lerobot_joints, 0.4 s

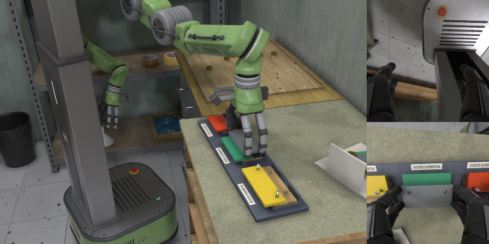R joints 87 29 36 37 135 127 -24, 109 -753 920, 0 0 -100, 31 95 0, 102, tips 18 -60 147, 18 58 147, -18 58 147, -18 -59 146. L joints -5 -32 14 63 159 83 -110, 58 189 552, -42 0 -91, 0 -100 0, 126, tips 18 74 147, 18 -74 147, -18 -74 147, -18 74 147. Torso joints 747. Base. Camera -452 -1395 1465, 44 74 -50, 84 -53 -5
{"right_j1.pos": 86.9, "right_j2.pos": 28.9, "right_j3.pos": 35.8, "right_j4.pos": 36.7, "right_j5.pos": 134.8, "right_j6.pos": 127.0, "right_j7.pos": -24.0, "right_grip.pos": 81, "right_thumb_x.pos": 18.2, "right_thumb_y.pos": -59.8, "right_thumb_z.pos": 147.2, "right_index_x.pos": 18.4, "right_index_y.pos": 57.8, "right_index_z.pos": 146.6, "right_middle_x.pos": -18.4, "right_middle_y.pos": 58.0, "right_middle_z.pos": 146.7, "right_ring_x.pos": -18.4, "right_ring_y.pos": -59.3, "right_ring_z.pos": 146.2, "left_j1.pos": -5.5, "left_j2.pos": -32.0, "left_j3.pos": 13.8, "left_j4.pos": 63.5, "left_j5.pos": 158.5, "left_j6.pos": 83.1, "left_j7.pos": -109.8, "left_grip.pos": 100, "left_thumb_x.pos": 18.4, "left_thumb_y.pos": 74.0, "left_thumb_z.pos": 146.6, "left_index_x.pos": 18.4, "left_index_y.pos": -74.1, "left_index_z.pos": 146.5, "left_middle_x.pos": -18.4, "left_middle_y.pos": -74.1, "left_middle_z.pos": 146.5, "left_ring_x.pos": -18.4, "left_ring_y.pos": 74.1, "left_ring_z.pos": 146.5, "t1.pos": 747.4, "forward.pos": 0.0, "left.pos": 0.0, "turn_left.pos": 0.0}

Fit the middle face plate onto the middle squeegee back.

{"right_j1.pos": 87.0, "right_j2.pos": 29.2, "right_j3.pos": 34.5, "right_j4.pos": 36.9, "right_j5.pos": 135.8, "right_j6.pos": 125.3, "right_j7.pos": -23.1, "right_grip.pos": 69, "right_thumb_x.pos": 18.2, "right_thumb_y.pos": -53.6, "right_thumb_z.pos": 148.0, "right_index_x.pos": 18.4, "right_index_y.pos": 44.9, "right_index_z.pos": 147.8, "right_middle_x.pos": -18.4, "right_middle_y.pos": 45.6, "right_middle_z.pos": 148.1, "right_ring_x.pos": -18.4, "right_ring_y.pos": -45.1, "right_ring_z.pos": 147.8, "left_j1.pos": -5.6, "left_j2.pos": -32.0, "left_j3.pos": 13.8, "left_j4.pos": 63.5, "left_j5.pos": 158.6, "left_j6.pos": 83.1, "left_j7.pos": -109.7, "left_grip.pos": 100, "left_thumb_x.pos": 18.4, "left_thumb_y.pos": 74.0, "left_thumb_z.pos": 146.6, "left_index_x.pos": 18.4, "left_index_y.pos": -74.1, "left_index_z.pos": 146.5, "left_middle_x.pos": -18.4, "left_middle_y.pos": -74.1, "left_middle_z.pos": 146.5, "left_ring_x.pos": -18.4, "left_ring_y.pos": 74.1, "left_ring_z.pos": 146.5, "t1.pos": 747.4, "forward.pos": 0.1, "left.pos": 0.0, "turn_left.pos": 0.0}
